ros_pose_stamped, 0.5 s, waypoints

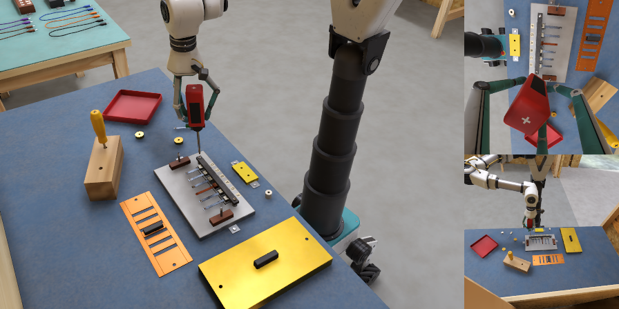R 460 -148 183, 0 -2 -100, 85 -52 1, 24, tips 0 -43 198, 2 6 199, -4 5 198. Base. Camera 884 592 808, -45 -59 -67, -79 61 0
pose: {position: {x: 0.4603, y: -0.1478, z: 0.1827}, orientation: {x: 0.873, y: 0.488, z: -0.003, w: 0.008}}
gripper: {position: 0.0243}
thumb: {thumb_x: 0.0000, thumb_y: -0.0428, thumb_z: 0.1980}
index: {index_x: 0.0020, index_y: 0.0057, index_z: 0.1986}
middle: {middle_x: -0.0045, middle_y: 0.0051, middle_z: 0.1980}
base: {forward: 0.0000, left: 0.0000, turn_left: 0.000}

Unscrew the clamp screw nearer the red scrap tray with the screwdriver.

pose: {position: {x: 0.4591, y: -0.1494, z: 0.1727}, orientation: {x: 0.872, y: 0.489, z: -0.002, w: 0.010}}
gripper: {position: 0.0553}
thumb: {thumb_x: 0.0000, thumb_y: 0.0024, thumb_z: 0.1844}
index: {index_x: -0.0452, index_y: -0.0266, index_z: 0.1616}
middle: {middle_x: 0.0428, middle_y: -0.0242, middle_z: 0.1629}
base: {forward: 0.0000, left: 0.0002, turn_left: 0.000}
